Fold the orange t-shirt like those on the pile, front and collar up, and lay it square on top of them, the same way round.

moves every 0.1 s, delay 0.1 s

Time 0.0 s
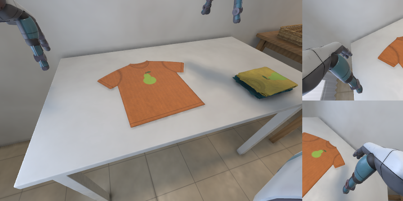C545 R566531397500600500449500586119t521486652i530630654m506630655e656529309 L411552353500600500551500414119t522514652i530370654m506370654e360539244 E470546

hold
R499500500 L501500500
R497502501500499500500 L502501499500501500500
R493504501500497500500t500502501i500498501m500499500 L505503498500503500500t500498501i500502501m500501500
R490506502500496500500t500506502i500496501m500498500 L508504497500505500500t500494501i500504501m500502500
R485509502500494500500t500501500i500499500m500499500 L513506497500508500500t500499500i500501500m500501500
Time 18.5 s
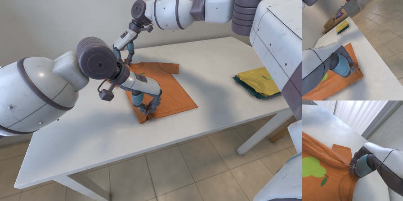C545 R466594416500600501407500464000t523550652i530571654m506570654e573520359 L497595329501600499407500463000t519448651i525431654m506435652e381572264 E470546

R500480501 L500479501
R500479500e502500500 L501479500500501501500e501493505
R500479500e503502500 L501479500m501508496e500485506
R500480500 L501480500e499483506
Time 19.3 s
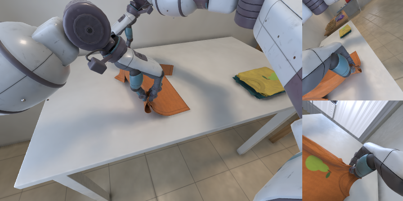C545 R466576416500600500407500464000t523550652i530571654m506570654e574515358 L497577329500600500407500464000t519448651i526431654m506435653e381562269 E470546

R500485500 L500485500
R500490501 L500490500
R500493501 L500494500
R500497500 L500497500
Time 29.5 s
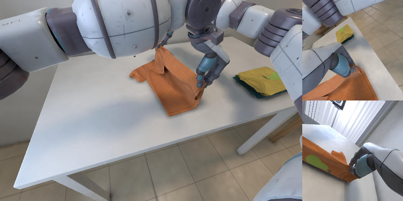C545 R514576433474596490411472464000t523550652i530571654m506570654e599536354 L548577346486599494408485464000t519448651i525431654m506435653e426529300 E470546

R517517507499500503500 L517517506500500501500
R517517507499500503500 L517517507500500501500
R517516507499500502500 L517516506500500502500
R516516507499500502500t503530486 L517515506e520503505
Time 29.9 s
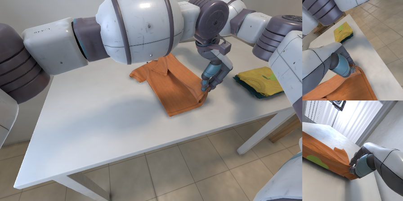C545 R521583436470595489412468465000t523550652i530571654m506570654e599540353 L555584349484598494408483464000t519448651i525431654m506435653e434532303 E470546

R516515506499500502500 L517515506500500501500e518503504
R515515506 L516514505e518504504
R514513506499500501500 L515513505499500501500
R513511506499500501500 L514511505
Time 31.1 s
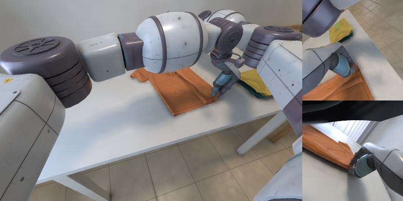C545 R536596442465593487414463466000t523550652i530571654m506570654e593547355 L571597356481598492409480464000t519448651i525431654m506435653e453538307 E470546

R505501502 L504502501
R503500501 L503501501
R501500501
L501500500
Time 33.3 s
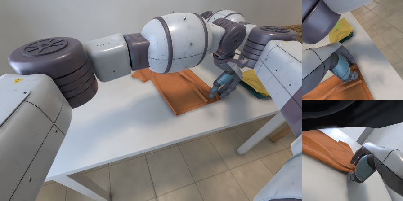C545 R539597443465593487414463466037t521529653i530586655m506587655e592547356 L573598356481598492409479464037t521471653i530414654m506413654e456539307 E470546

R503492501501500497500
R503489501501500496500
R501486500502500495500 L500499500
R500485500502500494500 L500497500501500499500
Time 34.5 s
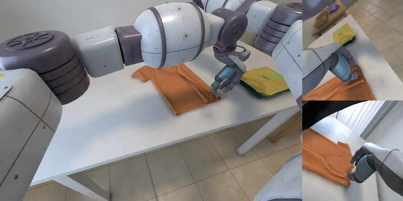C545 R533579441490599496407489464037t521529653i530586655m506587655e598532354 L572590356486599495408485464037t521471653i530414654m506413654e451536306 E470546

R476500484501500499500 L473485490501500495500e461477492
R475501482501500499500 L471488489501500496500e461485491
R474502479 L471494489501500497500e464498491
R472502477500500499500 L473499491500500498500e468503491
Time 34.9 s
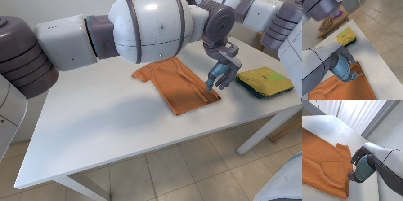C545 R523578434494600498407494464037t521529653i530586655m506587655e601530353 L563583352493600498407493463037t521471653i530414654m506413654e436529303 E470546

R469503475500500499500 L473501491500500498500e471503491
R467504473500500499500 L473502490e471503490
R466506470501500499500 L471502490500500498500e468505488
R465507468501500499500 L470503491
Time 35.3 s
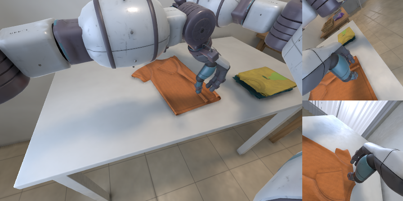C545 R512580426496600498407496464037t521529653i530586655m506587655e603530352 L553583349496600499407496463037t521471653i530414654m506413654e423531299 E470546

R465509467500500499500e500503500 L470505491500500499500
R465509468500499499500e497503501 L470507490500500499500
R469510470e496503502 L472508491500500498500
R472509474500500500500e497502501 L474508492
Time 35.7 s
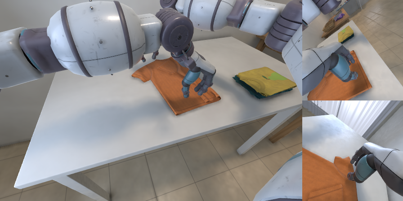C545 R496583411499600499407499464037t521529653i530586655m506587655e603530352 L539585344498600500407498463037t521471653i530414654m506413654e410534293 E470546

R477508479 L479507494
R482507483500500500500 L484507495500501500500
R489506488 L489506497
R493504493 L493504498500500500500
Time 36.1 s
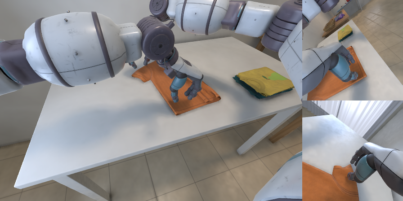C545 R486586402500600500407500464037t521529653i530586655m506587655e601531353 L531588341500600500407500463037t521471653i530414654m506413654e401537288 E470546

R497501497
hold
hold
hold
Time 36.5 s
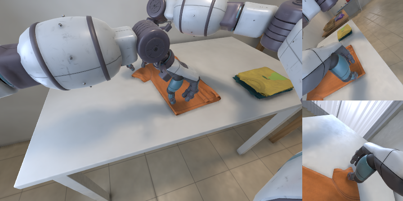C545 R484588399500600500407500464037t521529653i530586655m506587655e601531353 L528589340500600501407500464037t521471653i530414654m506413654e399538287 E470546

R501502502 L500501500
R502504503 L500503500
R503507505 L502507500
R504509506 L502510500
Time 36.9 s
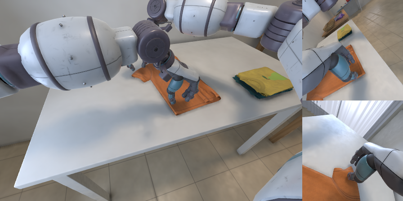C545 R484588400499600500407499464037t521529653i530586655m506587655e601531353 L528590340500600500407500464037t521471653i530414654m506413654e400538287 E470546

R504511507499500501500 L502512500
R503512506 L502512500e500505500
R502512503500500501500 L502512500e500505500
R501512501 L501512500e500505500
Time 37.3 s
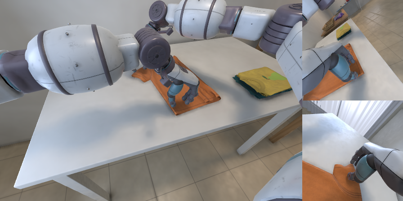C545 R485592402499600499407498464037t521529653i530586655m506587655e600533353 L529594340500600500407500464037t521471653i530414654m506413654e400541288 E470546

R501512500e500498500 L500512500e500506500
R500512500e499495500 L500511500499500500500e500506500
R500509500 L499508500
R500506500 L500505500
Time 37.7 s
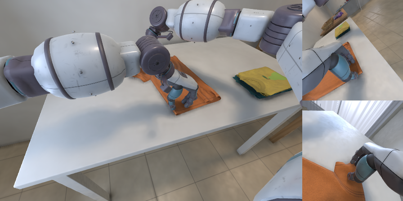C545 R486598403498600499407498464037t521529653i530586655m506587655e600533353 L529599340500600500407500464037t521471653i530414654m506413654e400543288 E470546

R500502501 L500502500
hold
R500500500
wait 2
R500502500 L500501500
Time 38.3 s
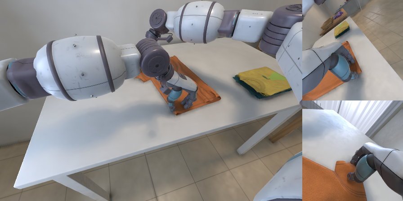C545 R486599403498600499407498464037t521529653i530586655m506587655e600533353 L529600340500600500407500464037t521471653i530414654m506413654e401544288 E470546

R500503500 L500503500
R500504500 L500504500
R500503500 L500504500
R500504500 L500503500
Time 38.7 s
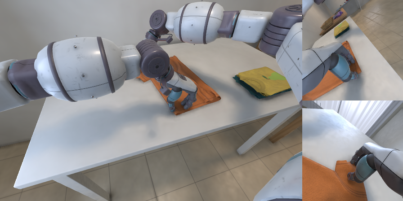C545 R486600403498600499407498464037t521529653i530586655m506587655e600533353 L529601340500600500407500464037t521471653i530414654m506413654e400544288 E470546

L500504500
Rt500500501 L500504500500500500500i500500501
Lm500500501
Li500499501
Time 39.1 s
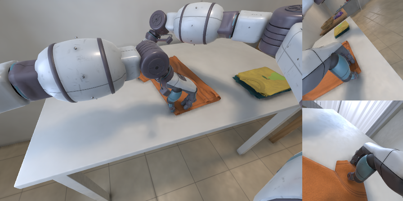C545 R486600403498600500407498464037t521529653i530586655m506587655e600533353 L529602341500600500407500464037t521471653i530414654m506413654e400545288 E470546

Rm500500499
hold
hold
Rm500500501 L500503500i501498500
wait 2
R500505500i500501500
Rt501500500 L500504500500500500500
hold
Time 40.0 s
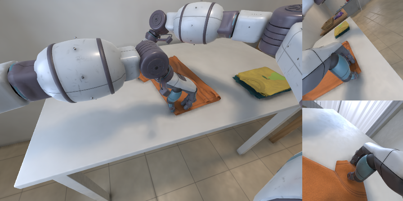C545 R486600403498600500407498464036t521530654i530586654m506586655e600533353 L529601341501600500407501464037t521471653i530414655m506414655e400545288 E470546

R500504500
L500504501500500499500
R500505500500500499500
Rt500501500i500499501m500499500 Lt500499500i500501500m500501500
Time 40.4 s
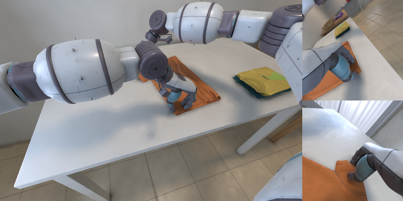C545 R486600403498600500407498464036t521530653i530587654m506586655e600533353 L529601341502600501407502463037t521471653i530414655m506414655e400545287 E470546

Lt500498500
R502504501t500503500i500499500m500498500 Lm500502500
R502505501t500504499i500497499 L501504501t500496499i500502499
R502505501t501509498i500493498m500497499 Lt501489498i499507499m500504499
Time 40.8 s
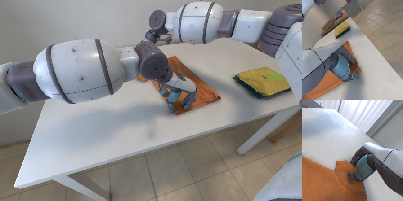C545 R486600403499600500407499464034t521531653i530585655m506585655e600533354 L529601341502600501407502463035t521470653i530414655m506415655e400546287 E470546

R502505501t501513497i500490498m500496499 L502504501t502481496i499511498m500506498
Rt501516496i500489497m500495498 Lt502475493i499515496m500508497
R502504501t501516496i500490498m500495499 L501503501t502481494i500513496m500507498
Rt501512497i500493498m500495499 L501503501t500491497i500507498m500505499
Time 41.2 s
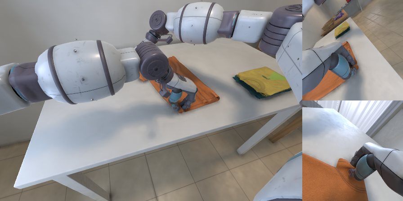C545 R486601403499600500407499464010t522546650i530574652m506580653e600533353 L530602341502600501407502464003t523449648i529428651m506423652e400546287 E470546

R502503501m500496500 Lt500497500i500504500
R502504501t500503499i500497499 L501503501t500498500i500503500m500501501
Rt500501500i500498500 Lt500500501i500502500m500501501
R502505501t500499501i500498501m500500501 L501504501t500501501i500501501m500501501
Rm500500501 L502504501t499502501i500499501m500500501
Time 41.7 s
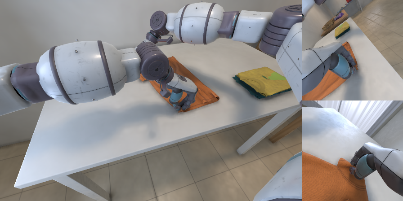C545 R487601403499600500407499464002t522550649i530572652m506575652e600533353 L530602341502600501407502463002t523450650i529429652m506426652e400546288 E470546

R503505501t500501500i500497500m500499501 Lt499502501
Rm500498500
R503506502t500503500 L501504501m500500501
Ri500497500 Lt500498500i500501501m500501501
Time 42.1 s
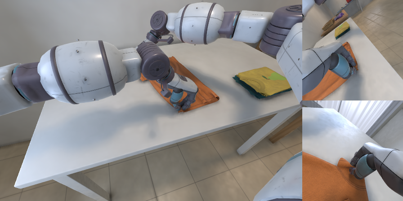C545 R487601404499600500407499464002t522549650i530570653m506574653e601533353 L531602341502600501407502463003t522452651i529430652m506427652e401546288 E470546

R503505502t501505499i500496499m500498500 L502504502t500495499i500502500m500501500
Rt501508497i499493498m500497499 Lt501489496i500506498m500503499
R503506501t501510496i499492497m500496499 Lt501489496i500506498m500503499
L501504501
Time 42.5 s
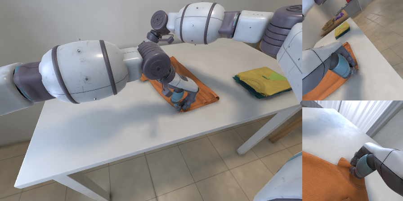C545 R488601404499600500407499464001t522550651i530570653m506572653e601533353 L532602341502600501407502464000t522451651i529431652m506429652e401546288 E470546

R502505502t501513495i500490496m500497499 L501504501t501486495i500508497m500503499
R503505502t502517494i500487496m500496499 L502504501t502482493i500510496m500504498
Rt503521491i500484494m500495498 Lt502478491i500513495m500505498
R503506502t503524490i499482493m500494498 L502504501t503475489i500515494m501506498
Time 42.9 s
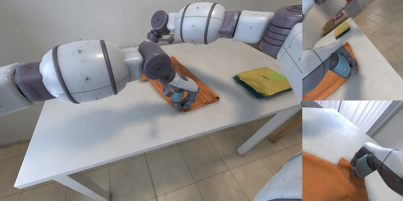C545 R488601404499600500407499464000t522551650i530570653m506569652e601533353 L532602341502600501407502464000t522451651i529431652m506432652e402546288 E470546

Rt503524489i499480492m501494498 Lt503474489i500516494
R502505501t503525489 L501504502t503473488i499517493m500505498
R502505502i500479492m501495498 L501505502i499518493m500505498
R502506502t504526488i500479491 Lt503473488i499519492m500505498
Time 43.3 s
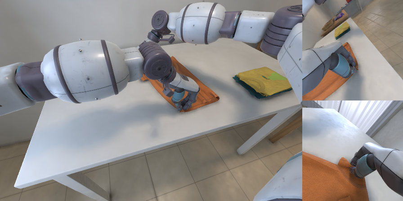C545 R488601404499600500407499464000t522552650i529570654m506566652e601533353 L532602342502600501407502463000t523450651i530431653m507434651e402546289 E470546

Ri499478491m500494497 L501504501
Lt503472487m500505498
R501505500 Li499519492
Rt504526488m500494498
L500504501
hold
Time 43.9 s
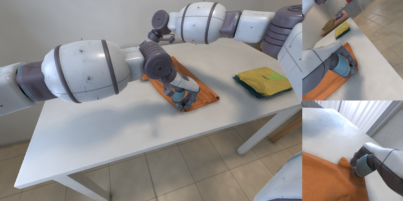C545 R489600404499600500407499464000t522552651i531569654m506566652e601533353 L533602342502600501407502464000t523450651i529431653m506436651e402546289 E470546

Rt504527488m501494497 Lt503471487i500520492
hold
Ri498478491 Lm501505498
Rm500493497
hold
